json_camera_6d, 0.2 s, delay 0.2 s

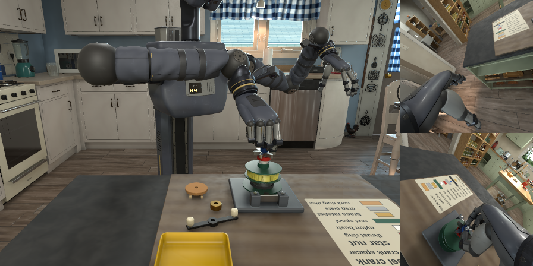R 151 42 633, 7 95 30, 38 26 -89, 7, tips 18 30 106, 18 61 108, 6 43 74, -10 40 66, -22 39 60. L 498 -156 1000, 0 96 28, -51 -24 83, 96, tips 15 12 123, 21 -106 124, 4 -106 125, -13 -107 122, -28 -104 102. Base. Camera 344, 0 -96 -28
{"right": {"position": [0.151, 0.042, 0.633], "rotation": [0.924, -0.174, 0.340, 0.376, 0.257, -0.890], "gripper": 0.007, "thumb": [0.018, 0.030, 0.106], "index": [0.018, 0.061, 0.108], "middle": [0.006, 0.043, 0.074], "ring": [-0.010, 0.040, 0.066], "little": [-0.022, 0.039, 0.060]}, "left": {"position": [0.498, -0.156, 1.000], "rotation": [-0.861, 0.144, -0.487, -0.508, -0.242, 0.827], "gripper": 0.096, "thumb": [0.015, 0.012, 0.123], "index": [0.021, -0.106, 0.124], "middle": [0.004, -0.106, 0.125], "ring": [-0.013, -0.107, 0.122], "little": [-0.028, -0.104, 0.102]}, "base": [0.000, 0.000, 0.000]}

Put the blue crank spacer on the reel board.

{"right": {"position": [0.151, 0.040, 0.633], "rotation": [0.924, -0.174, 0.340, 0.376, 0.257, -0.890], "gripper": 0.003, "thumb": [0.018, 0.033, 0.105], "index": [0.019, 0.057, 0.106], "middle": [0.006, 0.043, 0.072], "ring": [-0.009, 0.040, 0.065], "little": [-0.021, 0.039, 0.059]}, "left": {"position": [0.498, -0.156, 1.000], "rotation": [-0.861, 0.144, -0.487, -0.508, -0.242, 0.827], "gripper": 0.096, "thumb": [0.015, 0.012, 0.123], "index": [0.021, -0.106, 0.124], "middle": [0.004, -0.106, 0.125], "ring": [-0.013, -0.107, 0.122], "little": [-0.028, -0.104, 0.102]}, "base": [0.000, 0.000, 0.000]}
